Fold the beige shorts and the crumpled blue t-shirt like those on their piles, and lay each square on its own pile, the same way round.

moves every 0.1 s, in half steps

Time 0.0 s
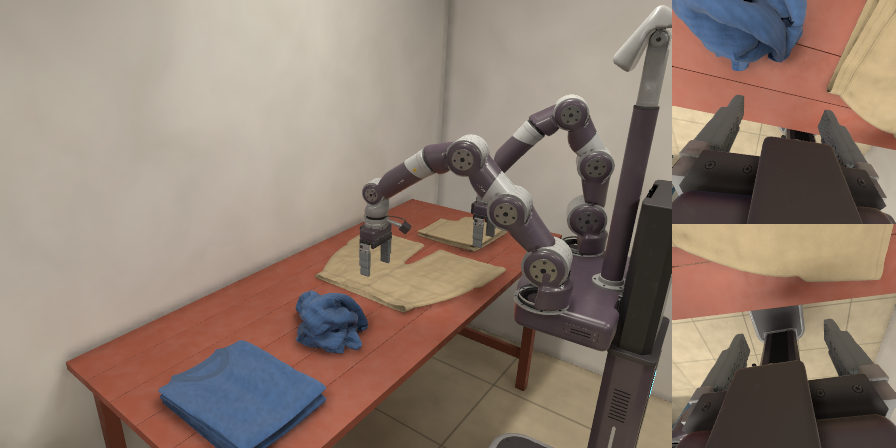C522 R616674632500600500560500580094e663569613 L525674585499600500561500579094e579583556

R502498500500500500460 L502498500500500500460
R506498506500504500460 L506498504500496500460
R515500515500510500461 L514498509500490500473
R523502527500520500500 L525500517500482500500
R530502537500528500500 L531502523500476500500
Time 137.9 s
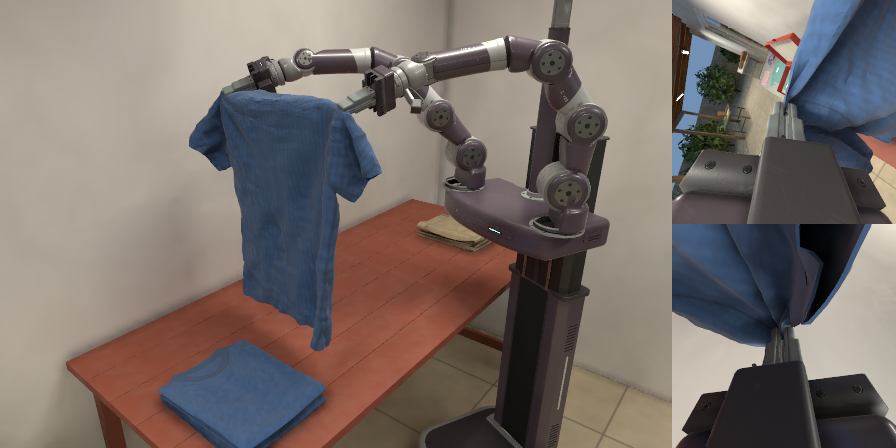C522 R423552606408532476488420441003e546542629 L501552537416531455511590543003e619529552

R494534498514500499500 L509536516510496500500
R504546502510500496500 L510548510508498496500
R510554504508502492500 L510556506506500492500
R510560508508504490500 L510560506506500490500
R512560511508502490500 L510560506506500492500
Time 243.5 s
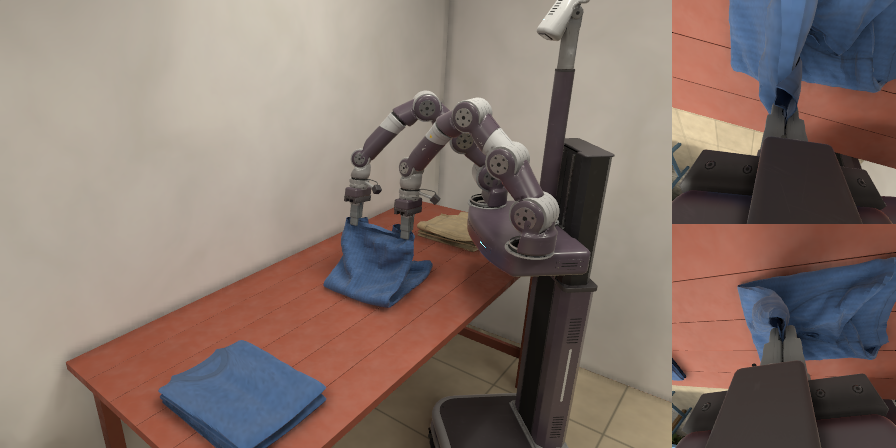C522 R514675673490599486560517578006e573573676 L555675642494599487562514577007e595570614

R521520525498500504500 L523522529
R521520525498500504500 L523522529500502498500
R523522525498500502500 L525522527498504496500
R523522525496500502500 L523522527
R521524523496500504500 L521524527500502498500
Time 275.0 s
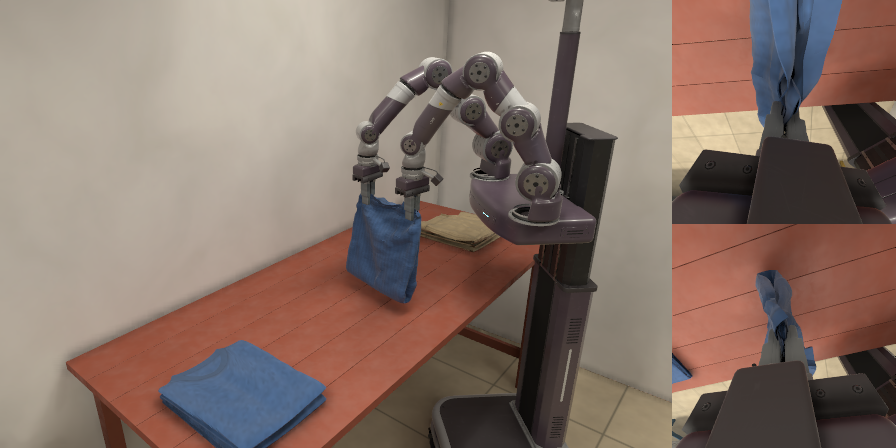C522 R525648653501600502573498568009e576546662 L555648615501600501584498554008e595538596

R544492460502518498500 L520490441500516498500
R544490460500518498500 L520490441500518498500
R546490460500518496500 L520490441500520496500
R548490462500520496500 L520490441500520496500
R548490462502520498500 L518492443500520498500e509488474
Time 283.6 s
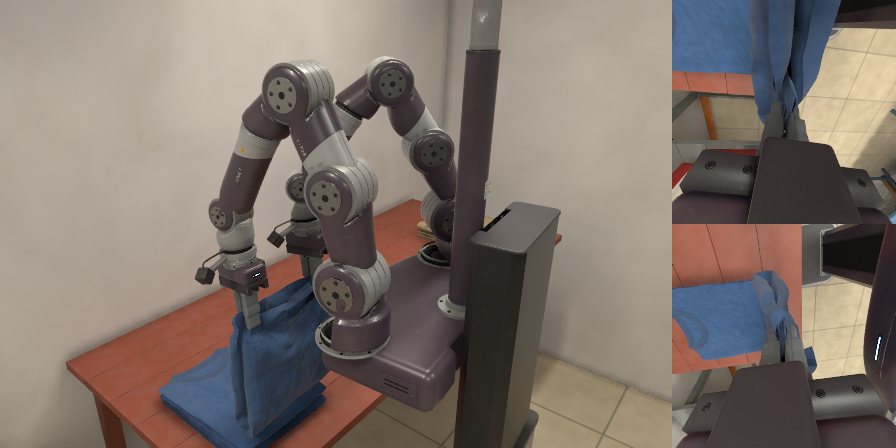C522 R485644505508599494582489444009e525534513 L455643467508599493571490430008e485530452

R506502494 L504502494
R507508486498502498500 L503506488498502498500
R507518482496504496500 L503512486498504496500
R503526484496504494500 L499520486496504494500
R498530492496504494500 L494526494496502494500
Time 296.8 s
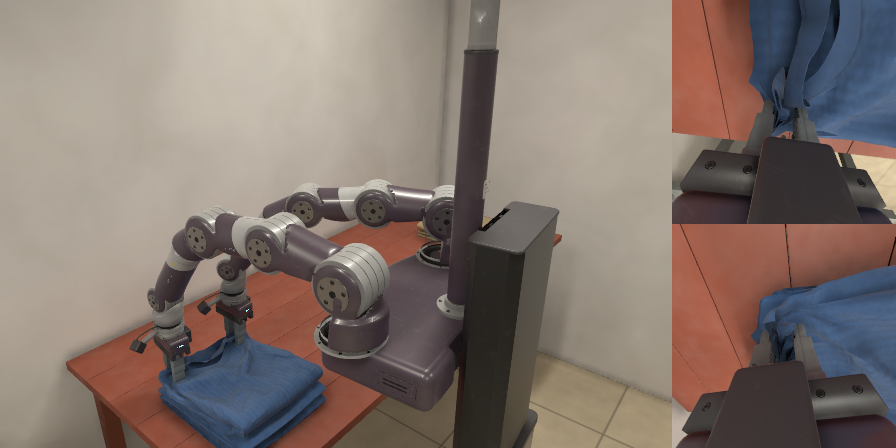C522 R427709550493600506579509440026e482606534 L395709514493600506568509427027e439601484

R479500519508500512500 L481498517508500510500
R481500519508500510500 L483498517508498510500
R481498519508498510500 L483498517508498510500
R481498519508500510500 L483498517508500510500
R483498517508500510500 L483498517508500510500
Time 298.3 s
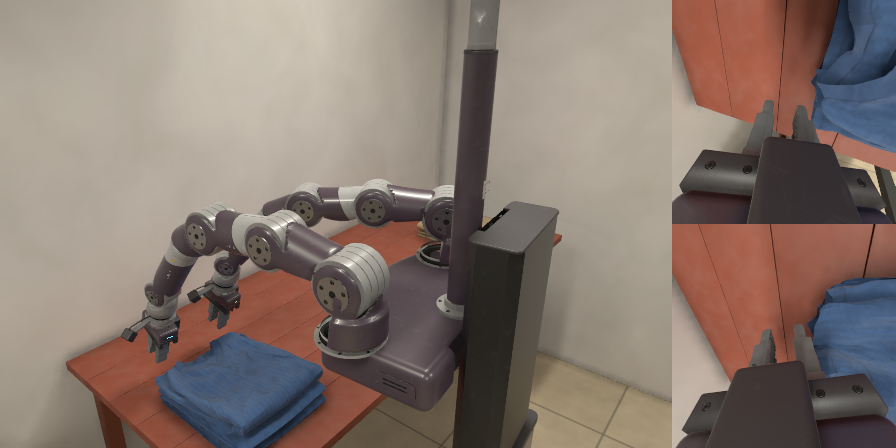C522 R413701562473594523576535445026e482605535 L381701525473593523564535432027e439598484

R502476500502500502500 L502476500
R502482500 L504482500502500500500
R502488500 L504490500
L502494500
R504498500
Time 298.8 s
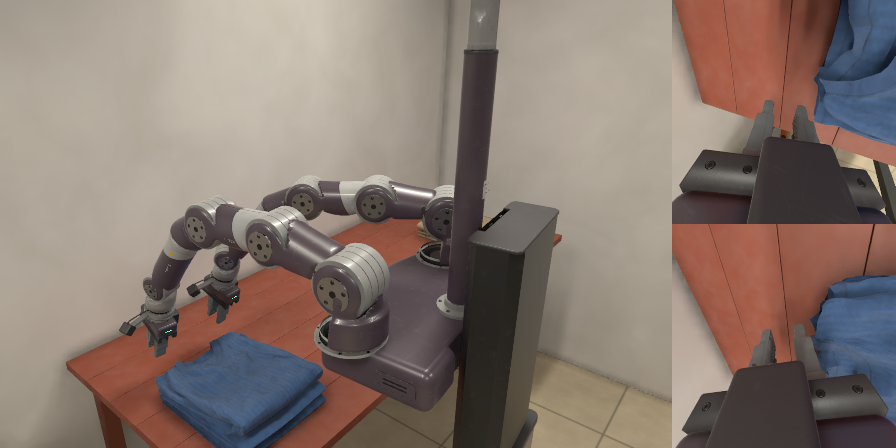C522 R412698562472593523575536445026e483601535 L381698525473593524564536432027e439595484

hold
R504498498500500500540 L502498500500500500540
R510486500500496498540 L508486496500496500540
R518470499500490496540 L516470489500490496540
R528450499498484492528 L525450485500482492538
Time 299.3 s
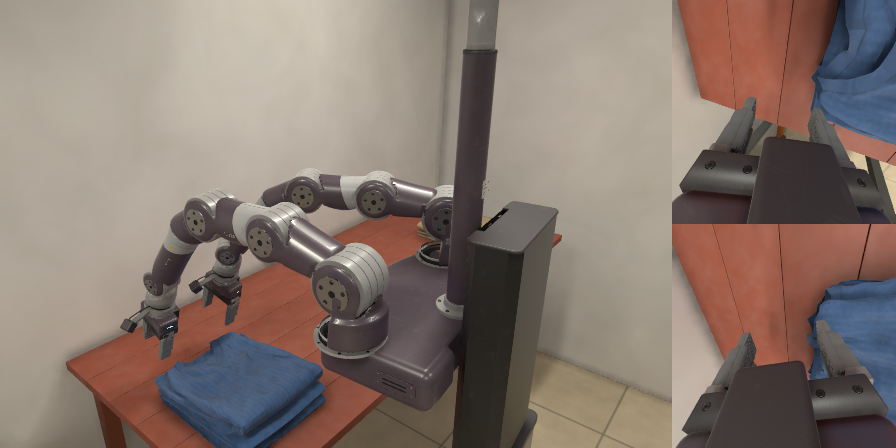C522 R415694562474594522579534449091e483597535 L383694524474594523569535436067e440591484

R538436500498478488500 L531434481498474488500
R544430500499474488500 L535430479498470488500
R546434500499474488500 L539436476499470488500
R548442498499474488500 L541444476499470488500
R550452496499472488500 L541450476499468488500
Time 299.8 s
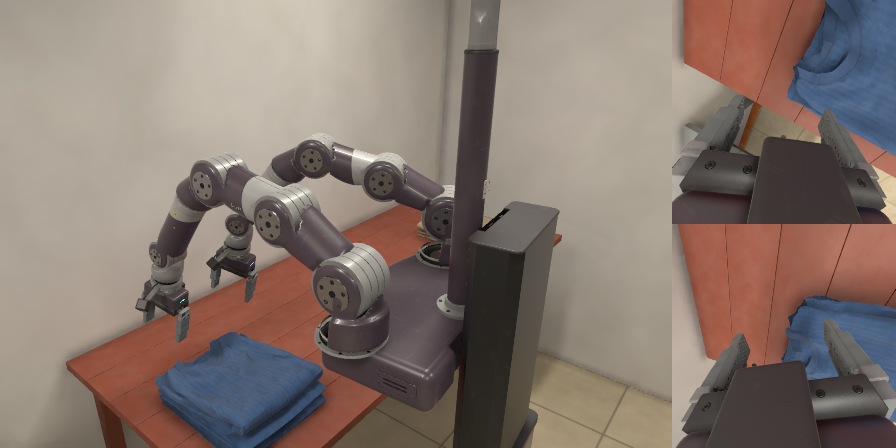C522 R426677561479597516592525471094e489577537 L393677517478596516587526458094e445573481

R554456498499470488500 L543454474499468488500
R556458498498472490500 L545460472500470490500
R556462494498472490500 L547462472500468490500
R558464494500470490500 L547462474500468490500
R560466494500470490500 L549466472500470490500
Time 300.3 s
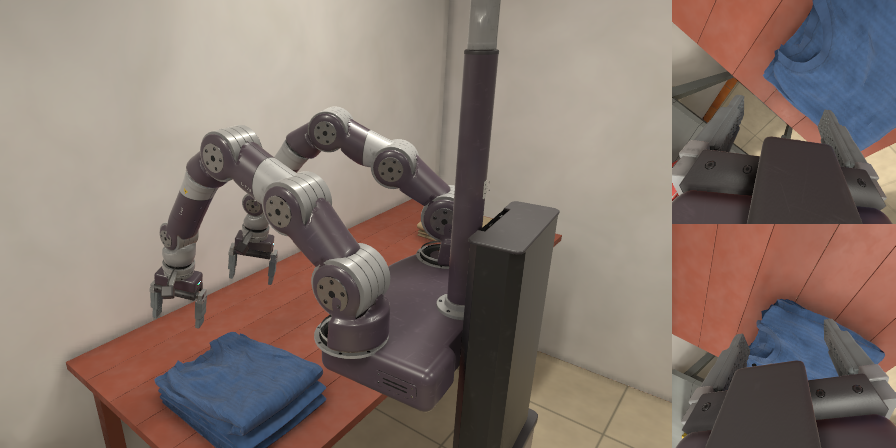C522 R441666560484598510599516498094e497562537 L405666510483598511597518486094e452560477

R562468493500472490500 L551468472500470490500
R562470493500472490500 L551468474500468490500
R562470491500470490500 L551470474500468490500
R562472489500470490500 L551472472500468490500
R562474489500472490500 L551474472500470490500
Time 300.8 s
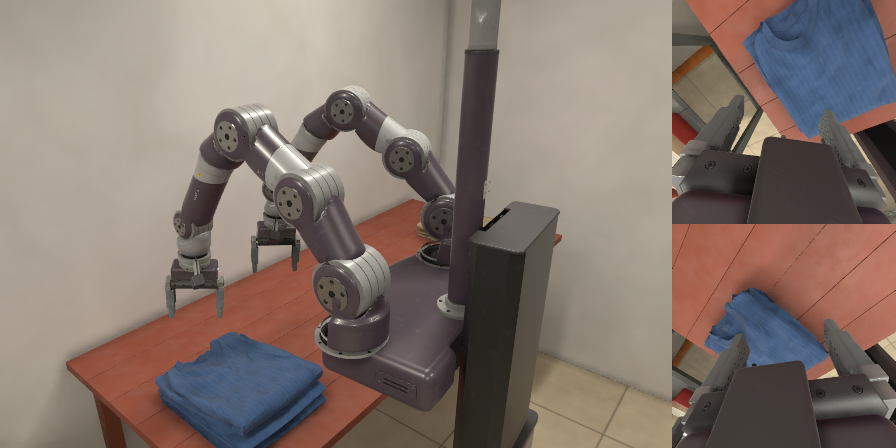C522 R457658557490599506596508525094e507551537 L418658502489599507598510516094e460549473

R562474487500472492500 L551474474498470490500
R562474487500470492500 L551474474498468492500
R562476487498472492500 L551476472500468494500
R561478485498472494500 L549478472500468494500
R561478483498472494500 L549478474498468494500
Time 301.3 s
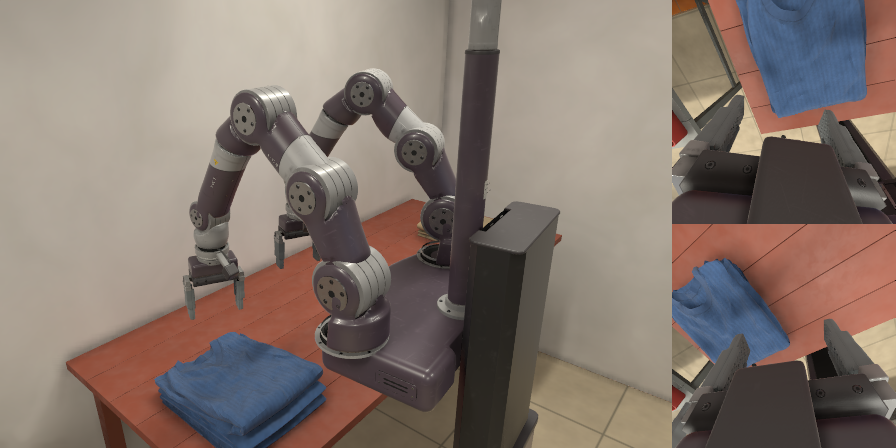C522 R474652554494600503586504551094e517542534 L432652495494600504589504546094e469541467

R563478483498474494500 L551478474498468494500
R565480483498474494500 L551480474498468494500
R563480481498472494500 L551480474498468496500
R563482479498472494500 L551482472498468496500
R563484479498472494500 L551484472498470494500
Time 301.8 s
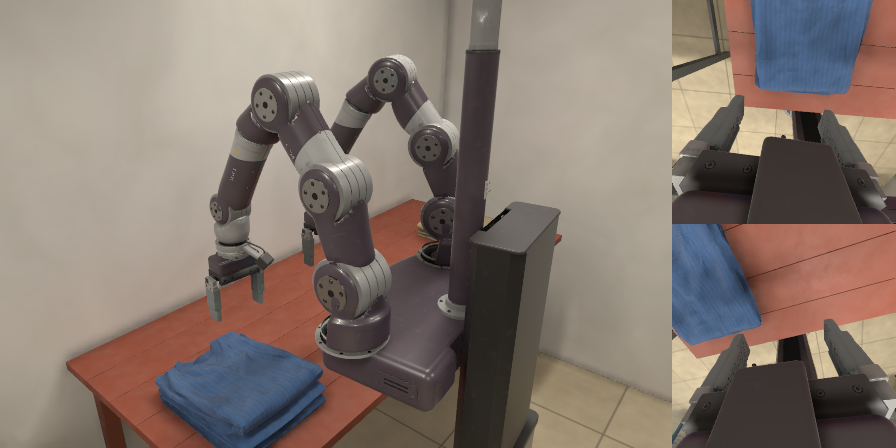C522 R491647548498600500570501572094e529534531 L445647488497600501571501571094e479535461

R555486482498476496500 L543486478498474494500
R541490486500484496500 L533490485498480496500
R524494491500490496500 L520494489498488498500
hold
R502498500
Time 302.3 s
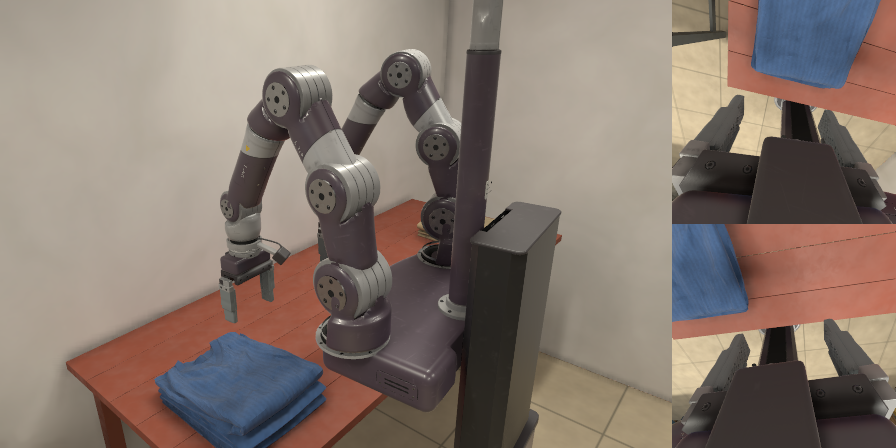C522 R499645546500600500561500579094e536532528 L451645485499600499561501579094e484532458

hold
hold
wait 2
R502500498
hold
R502498498
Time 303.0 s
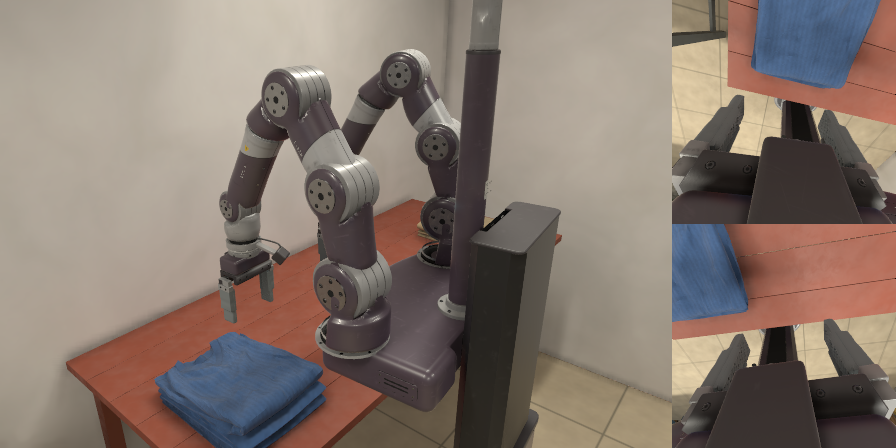C522 R499645546501600500561500579094e536532528 L451645485500600499561501579094e484532458

hold
hold
R496504488500500500466 L502508498502500500466
R487512477 L502518496
R479518465 L500526492500500500500
R472524455 L500534490
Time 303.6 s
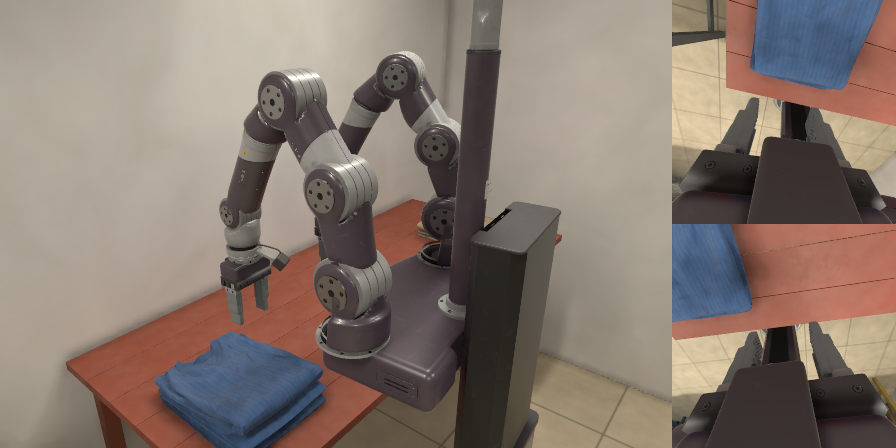C522 R496648541501600500561500579060e532533527 L451649484500600500561500579060e481534460

R470526453500500502500 L500540490
R470528453 L499540488
R472532453 L500540490
R474534455 L502540490e465520519
R474536457 L502542490
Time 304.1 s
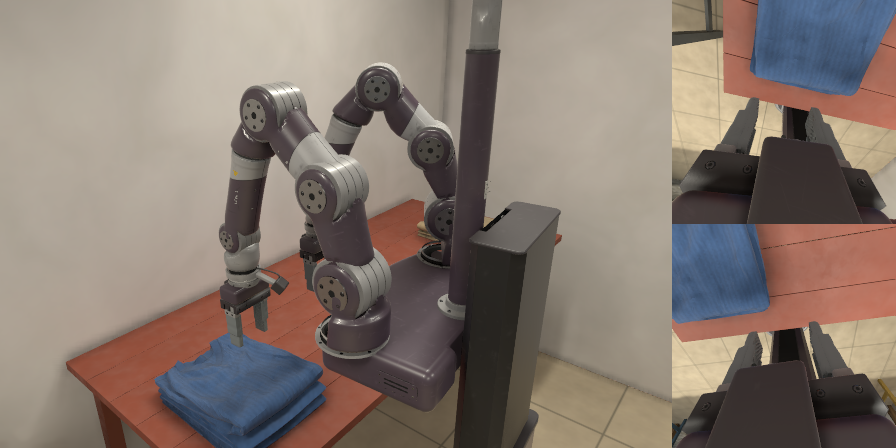C522 R487657528501600500561499579060e520538523 L450661481500600500561500579060e472540465

R474538457 L500544492
R476540459 L500544492
R476540463 L502544492
R479544465 L502546492
R481548465 L502546494
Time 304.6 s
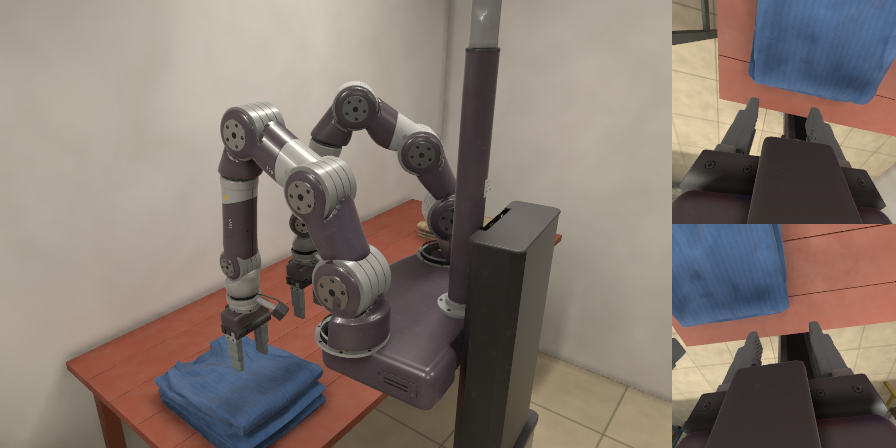C522 R480669518501600500561500579060e508547517 L450675479500600500561500579060e463549470

R483550469500500502500 L502548494
R485552475e482524489 L502550496e459546524
R487556479 L502552498e457548524
R489558482e453548484 L502554498e483528513
R493558486e470522493 L500552498e473554515
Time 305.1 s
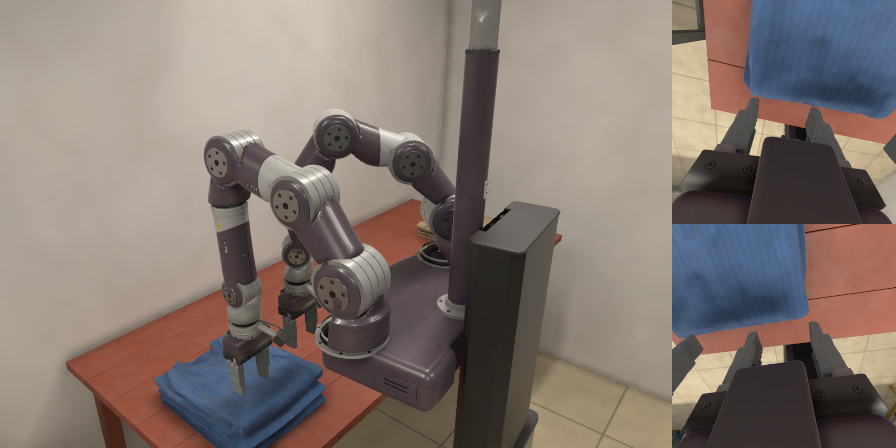C522 R475684511500600500561499579060e497560512 L450689478500600500561500579060e454562476

R498560490e464552492 L502554498502500500500e479530513
R498562494e476530495 L504550500e475554515
R500562494e472556493 L504548500
R500562496e472556495 L504546500
R500558498 L502542502
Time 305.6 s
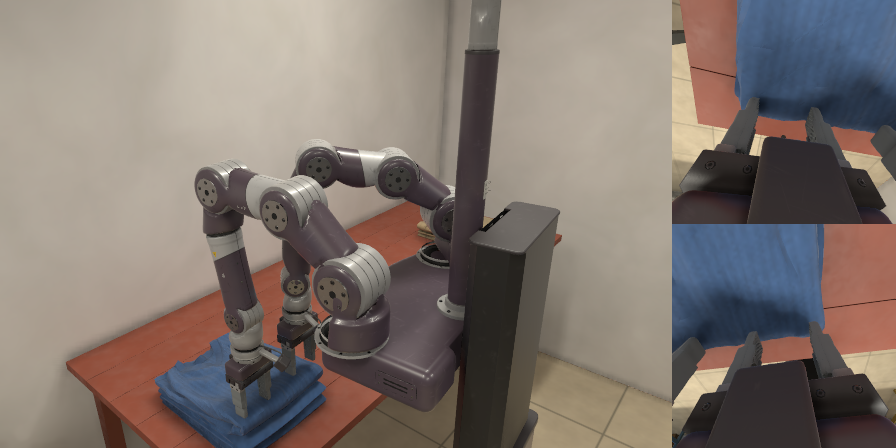C522 R474702509500600500561500579060e489576509 L450704478500600501561499579060e447577480

R502546500 L502534500
R502532500 L502522500
R504516500 L504510500
hold
L502498500
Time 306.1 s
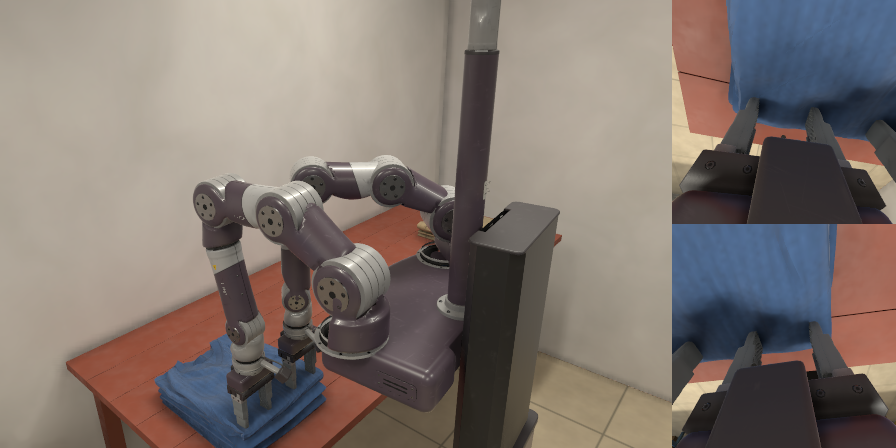C522 R474710508500600500561500579060e486583509 L450710478500600501561499579060e445583481

hold
hold
R502500500
L502498502
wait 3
L500500500
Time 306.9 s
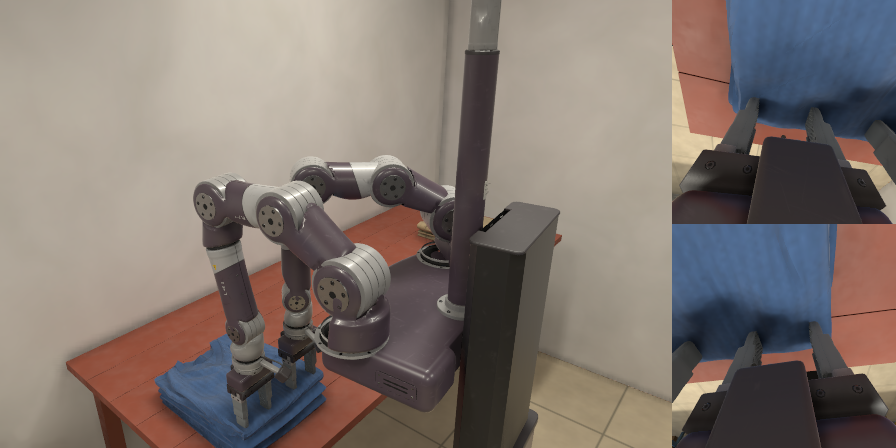C522 R474710508500600500561500579060e486583509 L450710478500600501561499579060e445583481

R502500500 L500502500
R502502500 L502502500
R502502502 L504502502
R502502502 L504502502
R502502500
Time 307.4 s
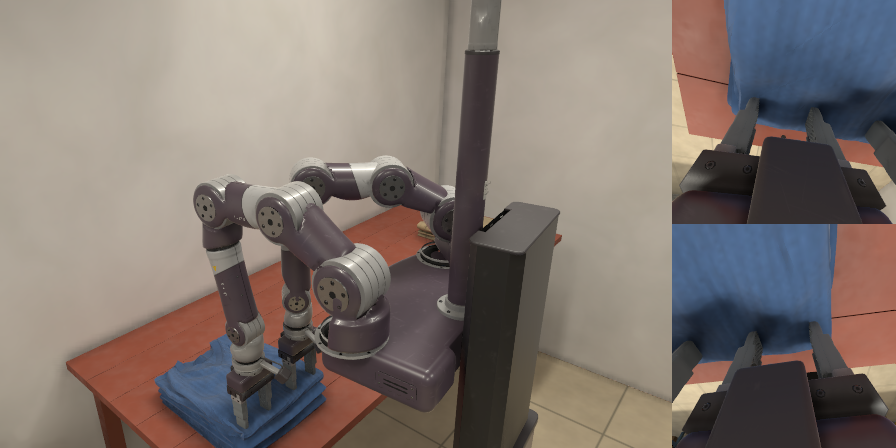C522 R474711509500600500561500579060e486584509 L450711478500600501561499579060e445584482

R502502500 L502500500
R502502500 L502502500
R502502500
R502502500 L502500500
R502502500 L502500500
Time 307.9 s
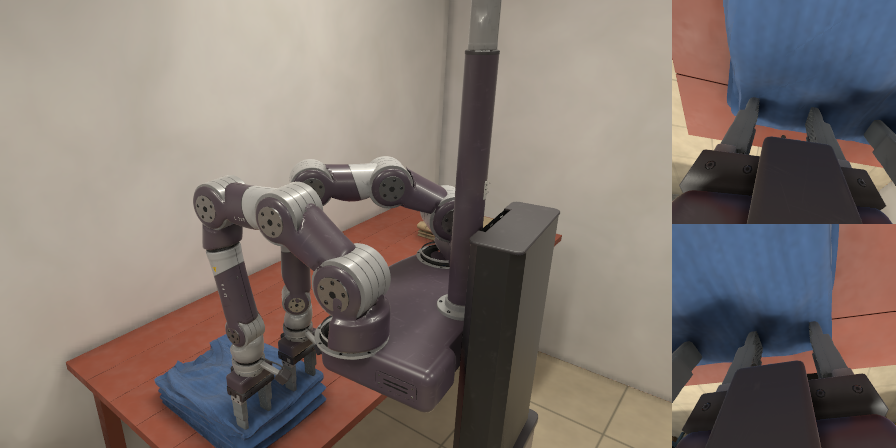C522 R474711508500600500561500579060e486585509 L450711478500600501561499579060e445584482

R502502500 L502502500
R502502500
hold
L502502500
R502502500
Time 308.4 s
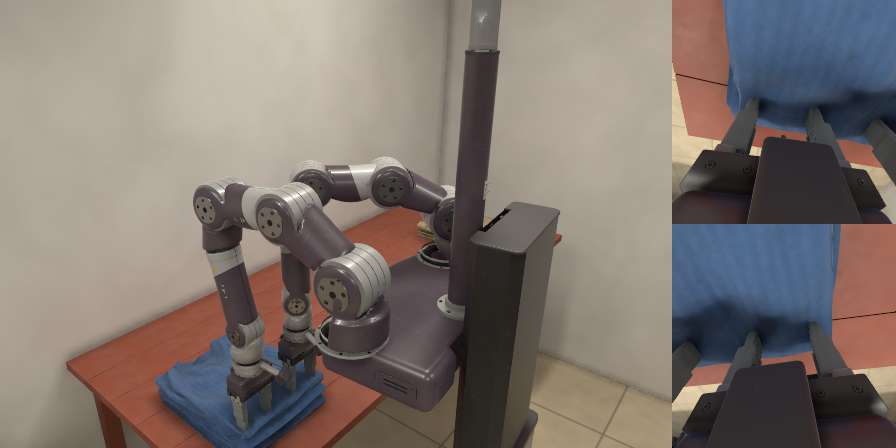C522 R474712508500600500561500579060e486585509 L450712478500600501561499579060e445585482

hold
hold
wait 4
R502502502 L502502500
hold
R502502500
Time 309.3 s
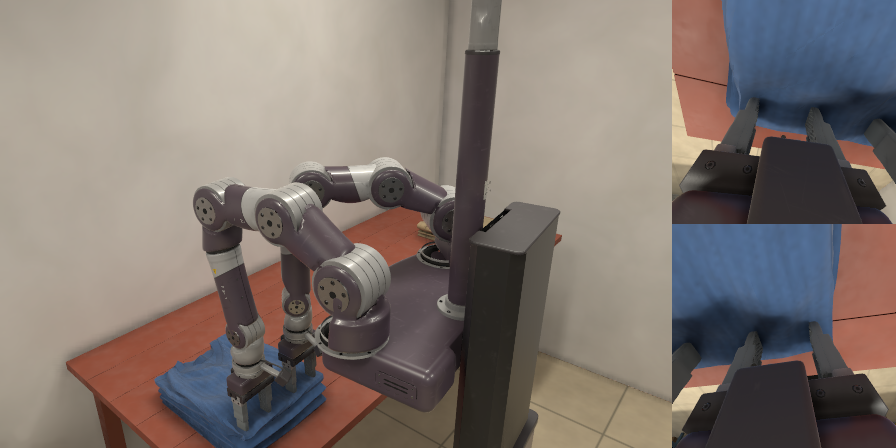C522 R474713509500600500561500579060e485586509 L450712478500600501561499579060e445585482

L502502500
R502502500
hold
R502502500 L502502500
hold
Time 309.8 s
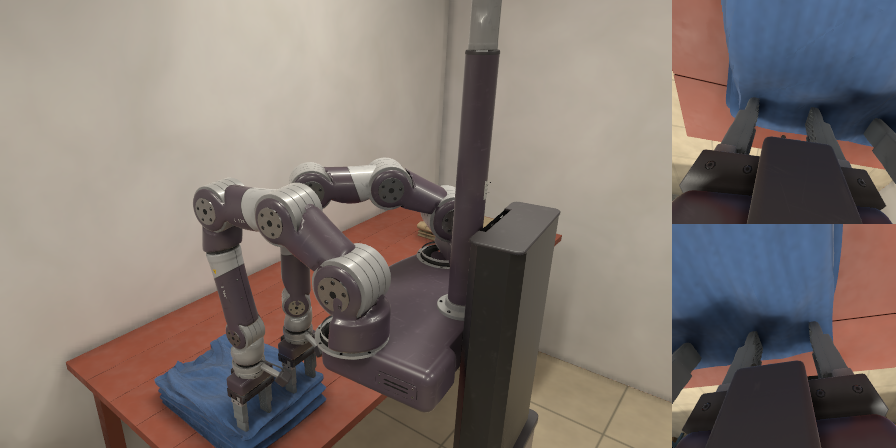C522 R474713508500600500561500579060e485587509 L450712478500600501561499579060e445586482

R502502500
L502502502
R502502500
R502504500 L502502500
hold
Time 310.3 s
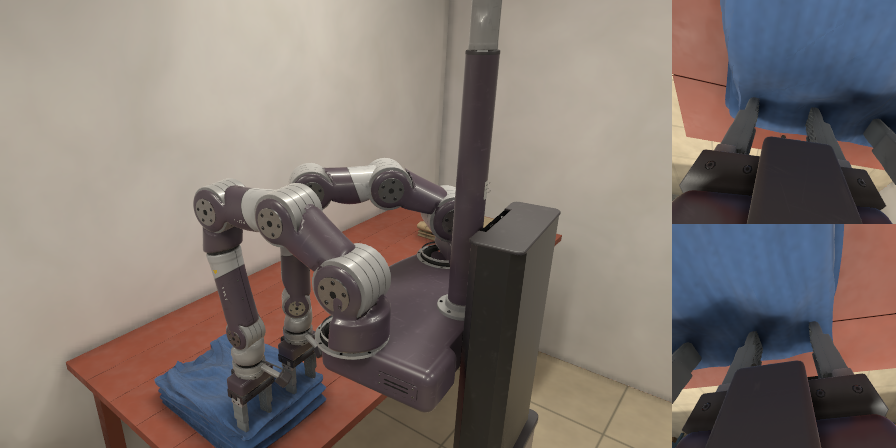C522 R474713508500600500561500579060e485587509 L450713478500600501561499579060e445586482

hold
R502492500 L500492500
R502478502 L500480500
R502466502 L500466502498500500500
R500456502 L500456502
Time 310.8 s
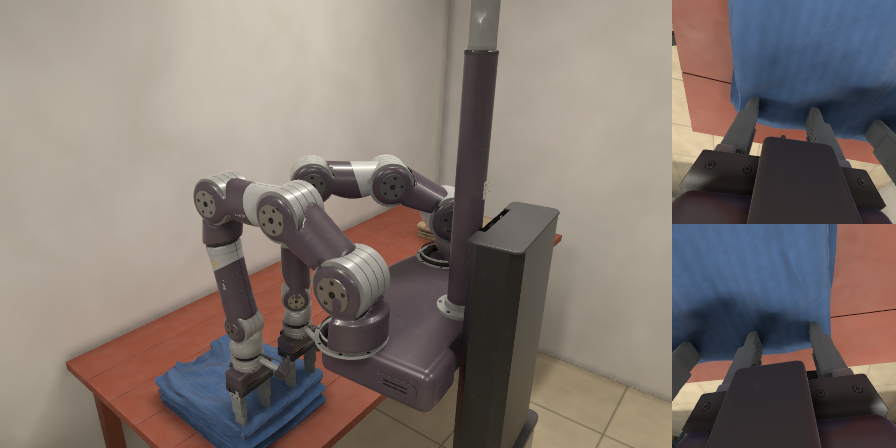C522 R474708509500600500561500579060e486583509 L449707478500600500561500579060e446582481

R496452506 L496454504
R492452510 L490456506
R485460517 L481462513
R475468523 L473468517
R469476529 L467476521
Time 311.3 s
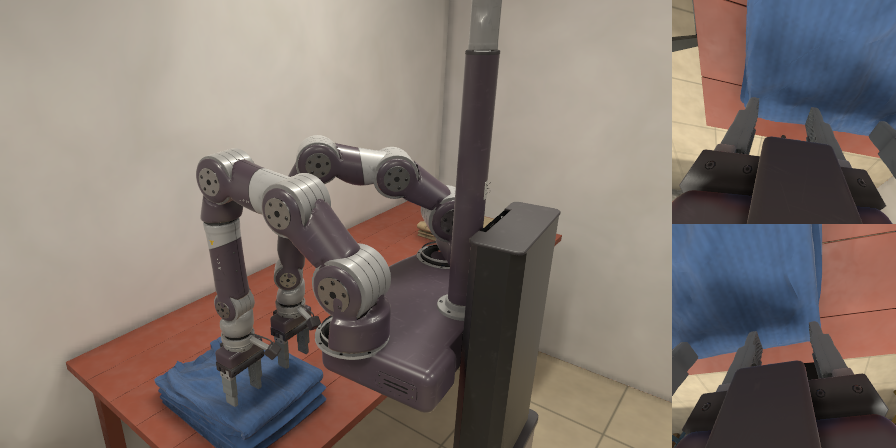C522 R469697513500600500561500579060e489573513 L444697482500600500561500579060e449571479

R467484531 L467484523
R469492531e497502514 L465492523e502502498
R467496531 L463498524
R475498525 L471498519
R483498519 L481498515
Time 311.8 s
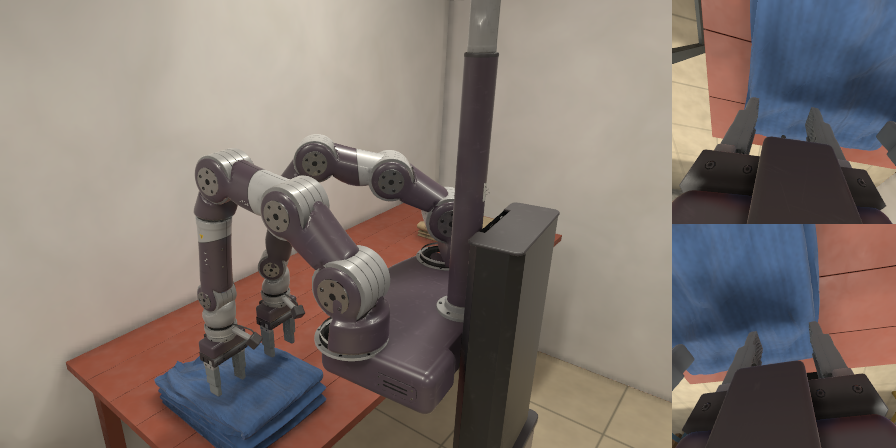C522 R460695521500600500561500579060e489574519 L434696487500600499561500579060e448570479

R492500508 L490498508
hold
R502498500
hold
hold
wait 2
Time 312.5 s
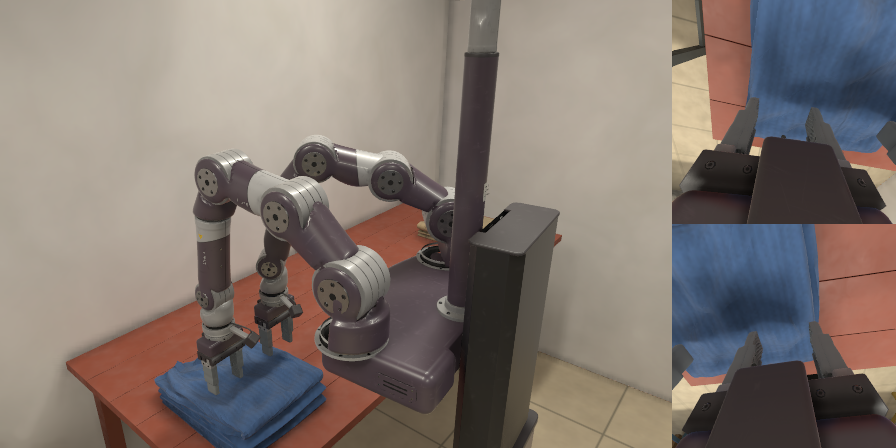C522 R459696522500600500561500579060e488574520 L433696488500600500561500579060e448571479

R498504500 L502504502
R494512498 L502512506
R490522498 L502520508
R488528501 L500526508
R492530500 L502530506
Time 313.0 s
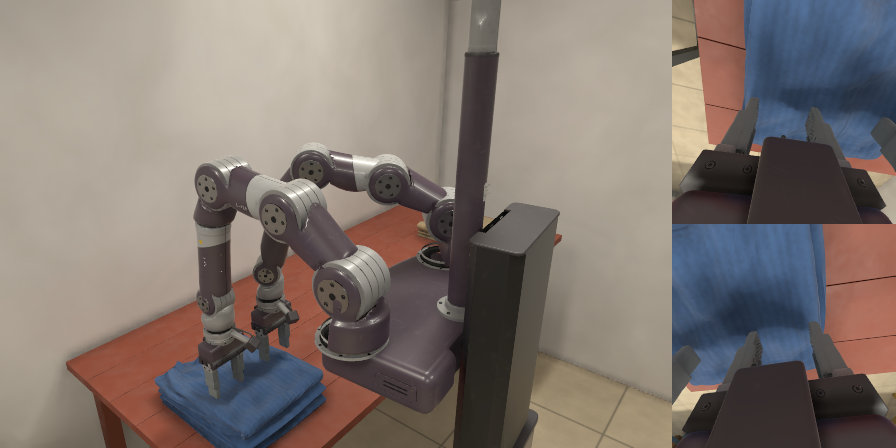C522 R457700522500600500561500579060e486579520 L433700490500600499561500579060e447575481

R498532498500498502500 L502532504
R500534498 L502534500
R500530498 L502530500
R502524500 L502524500
R502518500 L502518500
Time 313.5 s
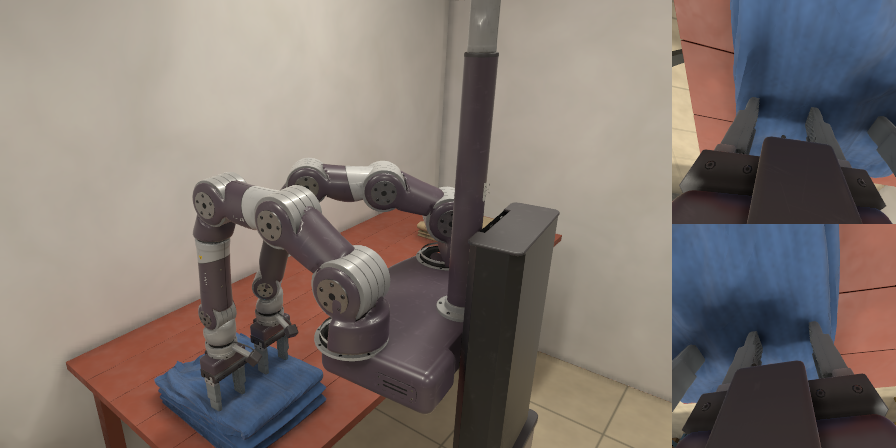C522 R456709522500600500561500580060e484587520 L433709490500600500561500579060e445583483

R502508500 L504508500
hold
hold
L502498500
hold
R502500500
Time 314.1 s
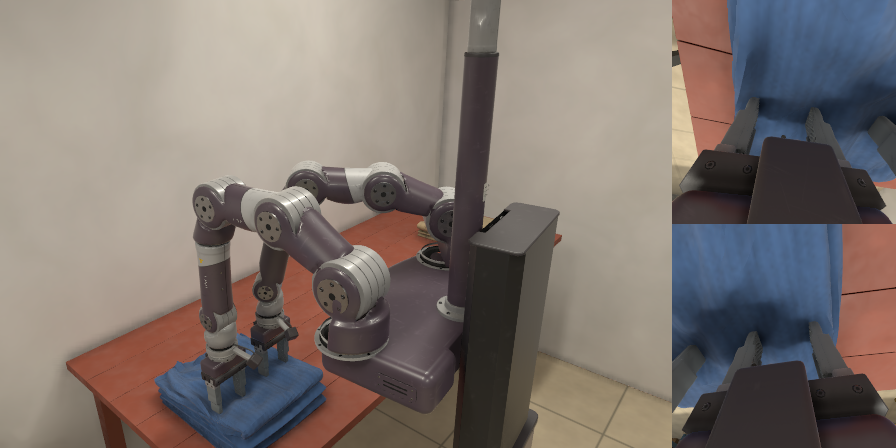C522 R456711522499600500561500580060e484588520 L433711490500600500561500579060e444585483

hold
R504500500 L502500500
R502502500 L502502500
R502504500 L502504500
R502504500 L502504500
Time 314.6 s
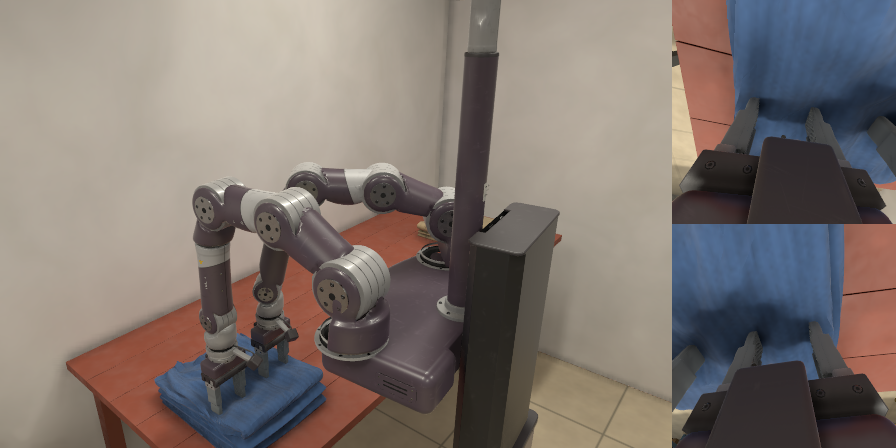C522 R456712522499600500561500580060e483589520 L433711490500600500561500579060e444585483

R502502500
R502502500 L504502500
R502504500
L502502500
hold
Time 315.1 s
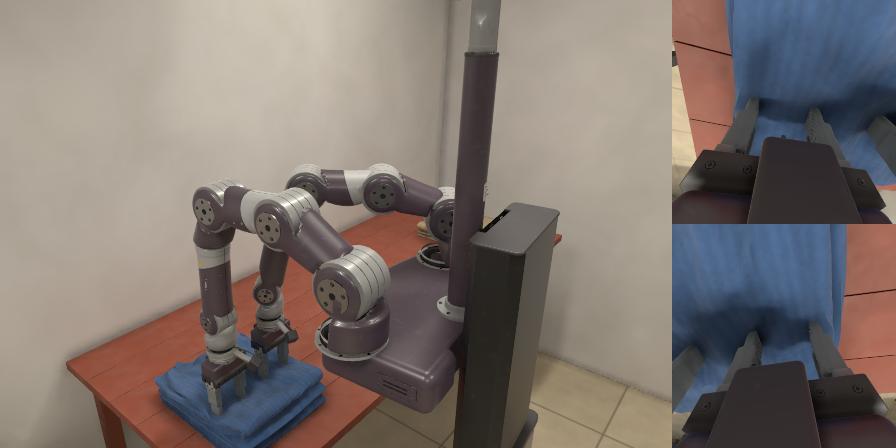C522 R456712521499600500561500580060e483590520 L433712490500600500561500579060e444586483

R504500500
R504502500 L502502500
hold
R502502502
L502502500
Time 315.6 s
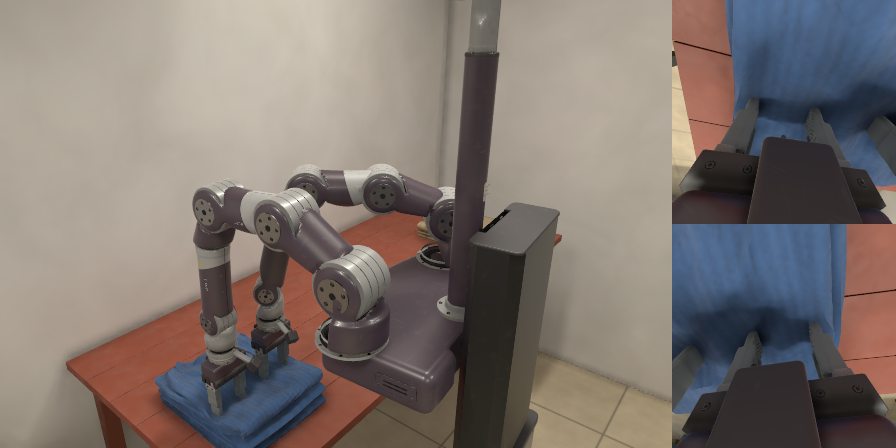C522 R456713522499600500560500580060e483591520 L433712490500600500561500579060e444586483

R502502500
hold
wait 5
R504492500 L502492500
R504480500 L504480500
R504466502 L504468498
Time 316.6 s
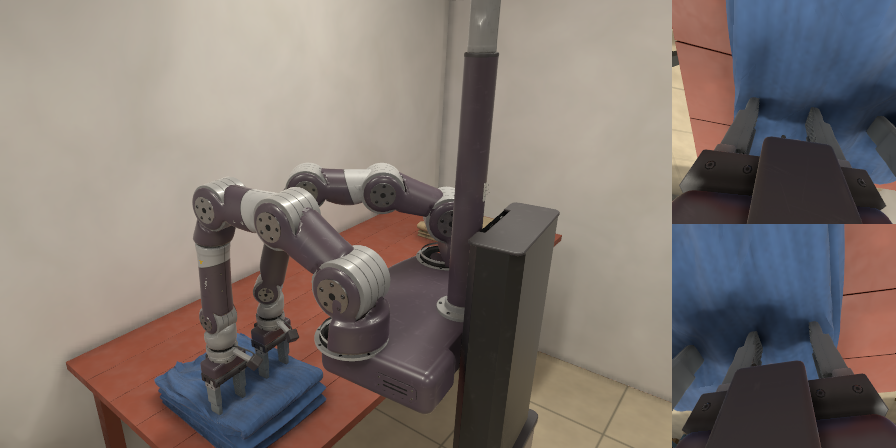C522 R456711522499600500561500580060e483589520 L433711490500600500561500579060e444585483

R504456502500502498500 L504458498
R506452500 L504454500502500500500
R506454500 L504456500
R506464502 L504464498
R504476502 L504476498
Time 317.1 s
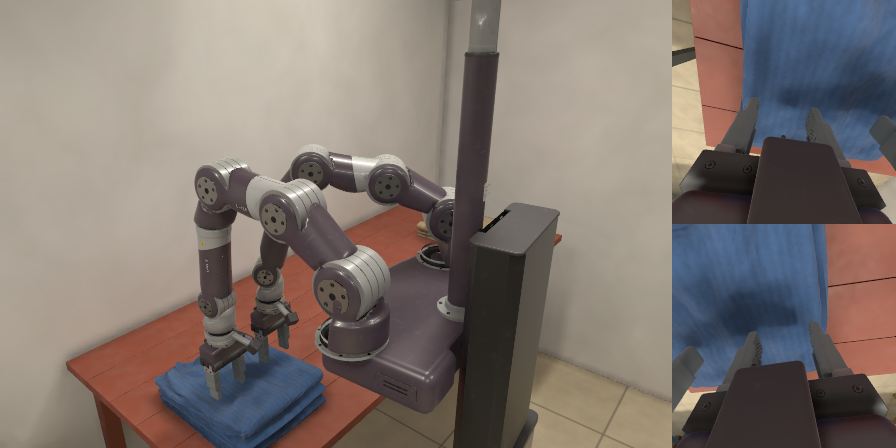C522 R457700522500600500561500579060e487579520 L434700490500600501561499579060e447574480

R502486500 L502486500
R502494500
hold
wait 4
R502500502
hold
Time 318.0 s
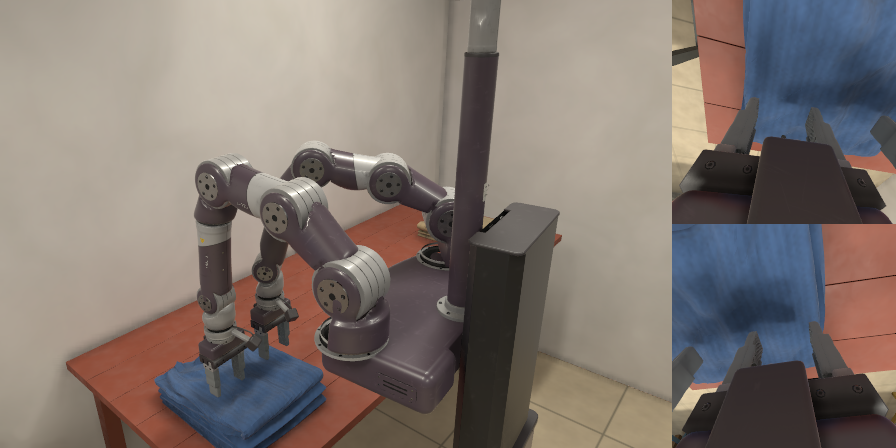C522 R457698522500600500561500579060e487577520 L434698489500600501561499579060e448573480

hold
hold
R512482501500500500534 L508484496500500502534
R526466503 L514466491
R540452506 L519450485
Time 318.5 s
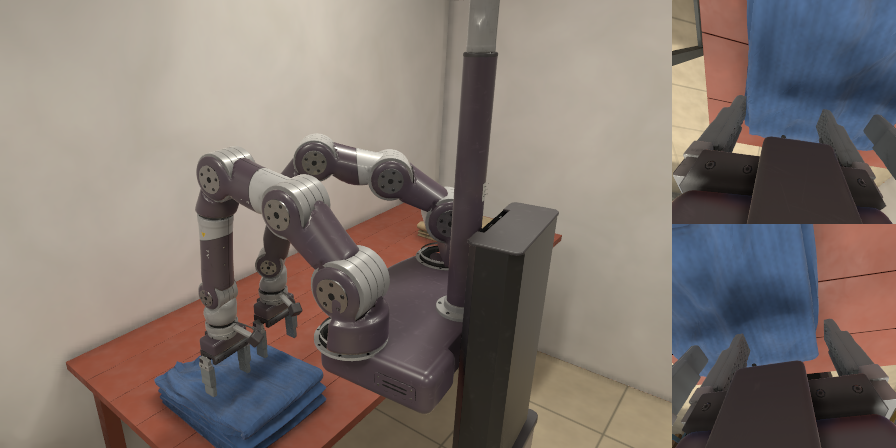C522 R460693523500600500561500579094e489574520 L435693488499600501561500579094e449570479

R550440508 L525440481
R554434510 L527436481
R557434512500500500500 L527434481e529440477
R559436514 L527436479498500498500e531442477
R557440516 L527440479e535448475
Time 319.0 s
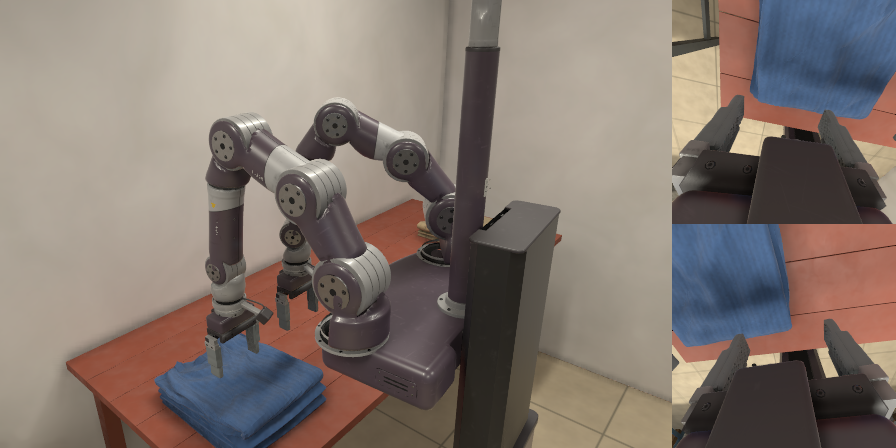C522 R475676526499600500561500579094e500555522 L442676482500600500561500579094e458553472

R557440516 L527440481
R559440516 L529440481
R561440517 L529440481
R561440519 L529440483
R561444519 L531442485
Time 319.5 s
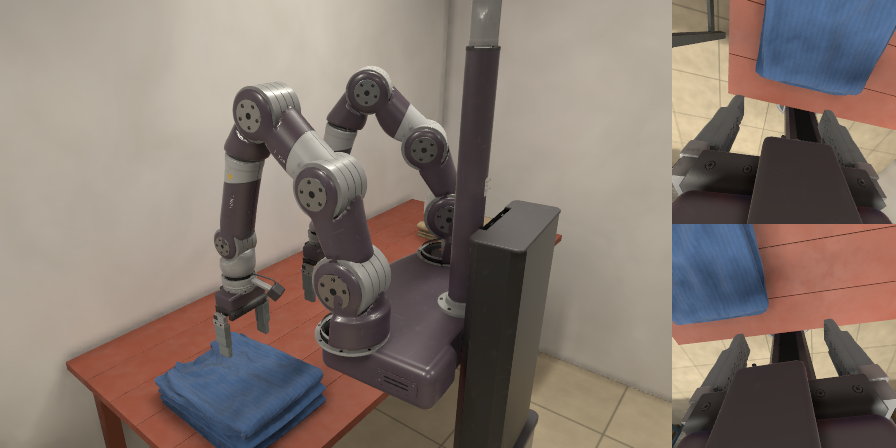C522 R491659530499600500561500579094e517539524 L450659477500600500561500579094e471539463

R561444521 L535444487
R561446523e588464498 L536446491
R561450523e592472494 L536450491
R553460518500500498500e578484491 L530458493e533490479
R537470512e556490492 L522470495
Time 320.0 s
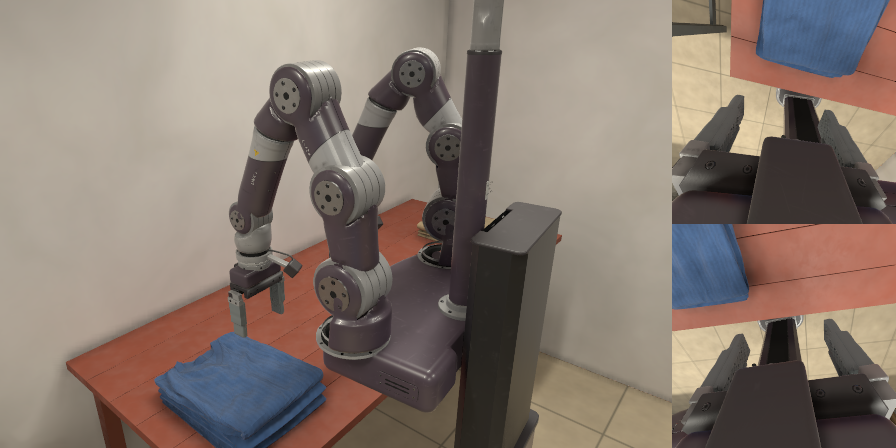C522 R506646536499600500561501579094e540531524 L458646474500600500561500579094e487530453

R516484509 L510486498
hold
hold
R500500500
hold
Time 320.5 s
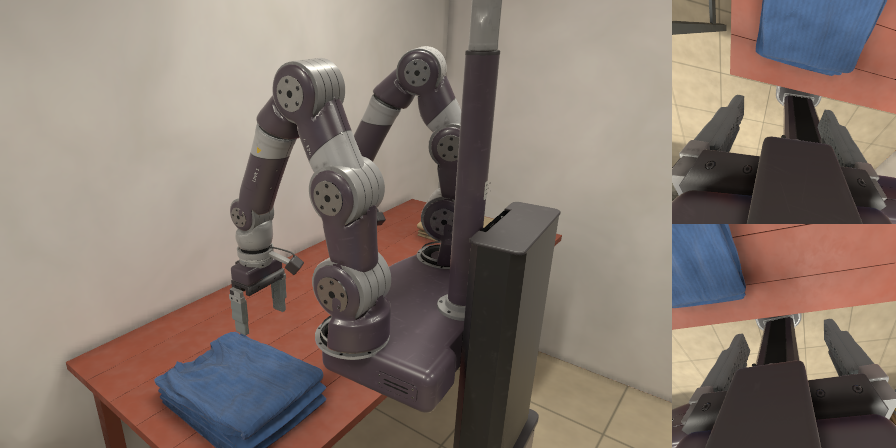C522 R507645537500600500561500579094e543530523 L459645474500600500561500579094e489529452

hold
hold
hold
hold
hold
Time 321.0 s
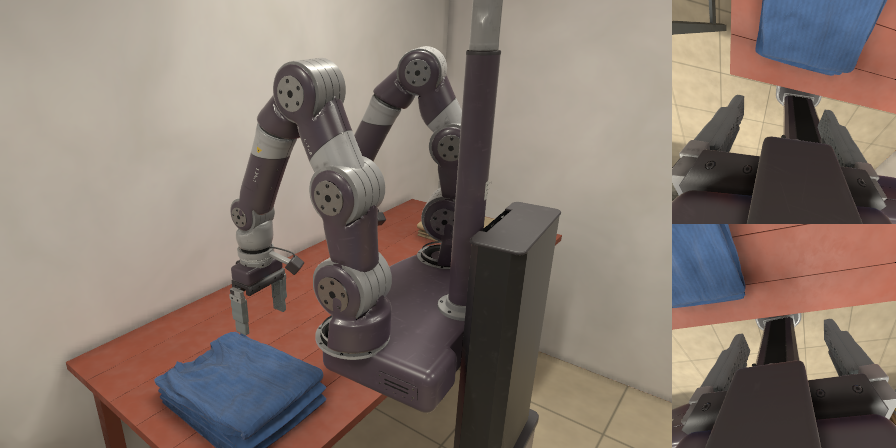C522 R507645537500600500561500579094e543530523 L459645474500600500561500579094e489529452

hold
hold
hold
hold
hold
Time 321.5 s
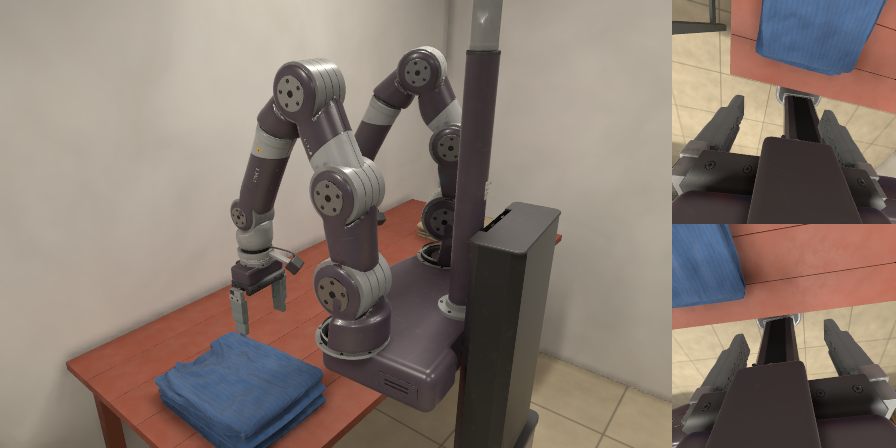C522 R507645537500600500561500579094e543530523 L459645474500600500561500579094e489529452

done
